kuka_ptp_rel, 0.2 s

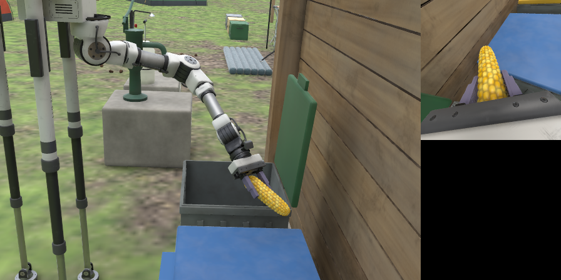R joints -30 77 115 92 143 17 -45, 817 -289 732, 47 -66 -59, -82 -58 0, 48. Torso joints 630. Camera 599 -1521 1386, 4 93 -37, 100 -2 4

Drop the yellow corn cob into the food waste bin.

PTP_REL {A1 -8.04, A2 -0.87, A3 0.44, A4 5.85, A5 1.78, A6 1.51, A7 1.79}
GRIP(42.5)
